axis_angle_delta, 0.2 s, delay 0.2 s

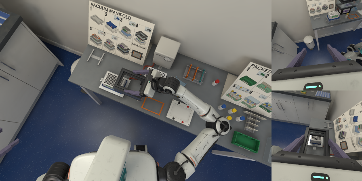R 498 -70 219, 30 69 -65, 92 -40 0, 108. L 220 531 244, 62 -36 -70, -50 -87 0, 95. Base. Camera 187 -85 1136, 27 -1 -96, -2 -100 0

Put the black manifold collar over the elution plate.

right position: 3.0 8.7 -1.5; rotation: 0.53 -0.60 -0.60 0.8; gripper: 9.8
left position: -0.1 0.0 0.0; rotation: -0.69 -0.65 -0.33 0.1
base: 0.0 0.0 0.0
